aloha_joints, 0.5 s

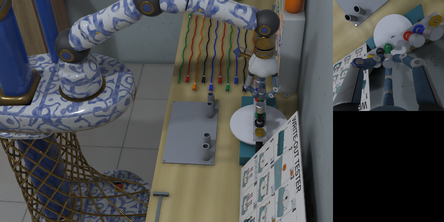R joints 10 49 0 56 0 75 -36, 653 -99 220, 0 0 -100, 90 44 0, 22, tips 0 -19 146, 17 10 146, -16 10 146. Torso joints 575. Base. Camera 544 -1331 1302, -11 72 -68, 99 8 -7
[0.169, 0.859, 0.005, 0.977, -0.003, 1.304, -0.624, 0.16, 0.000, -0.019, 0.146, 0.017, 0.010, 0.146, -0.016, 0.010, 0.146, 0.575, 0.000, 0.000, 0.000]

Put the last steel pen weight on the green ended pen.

[0.171, 0.856, 0.005, 0.992, -0.002, 1.290, -0.626, 0.05, 0.000, -0.008, 0.142, 0.004, 0.004, 0.140, -0.002, 0.001, 0.138, 0.575, 0.000, 0.000, 0.000]
